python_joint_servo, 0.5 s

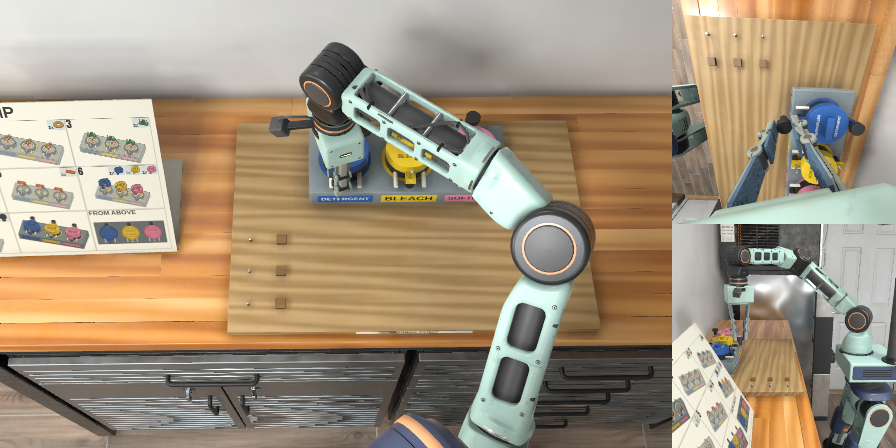R joints 25 49 82 82 -50 91 -54, 524 167 158, 0 -4 -100, 95 30 -1, 25. Torso joints 441. Base. Camera -56 188 1239, 42 -1 -91, -1 -100 1
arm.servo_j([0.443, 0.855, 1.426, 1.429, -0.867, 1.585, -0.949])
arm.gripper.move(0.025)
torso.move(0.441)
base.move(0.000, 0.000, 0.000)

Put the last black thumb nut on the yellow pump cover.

arm.servo_j([0.507, 0.961, 1.474, 1.230, -1.061, 1.637, -1.847])
arm.gripper.move(0.016)
